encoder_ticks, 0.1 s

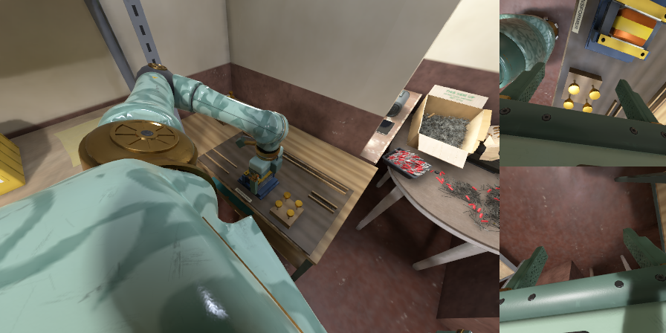R joints 66 47 -77 122 108 -115 110, 371 -187 976, 0 -1 -100, 0 100 -1, 110. L joints 72 83 -88 131 101 -92 7, 310 353 976, 0 0 -100, 94 35 0, 103. Torso joints 402. Base. Head 60 48. Camera 85 68 1437, 34 58 -74, 86 -51 0
2801,2586,1175,3439,3272,745,3298,110,2862,2994,1051,3543,3203,1006,2133,103,402,0,0,2048,2726,2592

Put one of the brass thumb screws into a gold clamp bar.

2800,2586,1175,3438,3272,745,3298,110,2863,2985,1053,3538,3204,1003,2184,103,402,0,0,2048,2724,2592
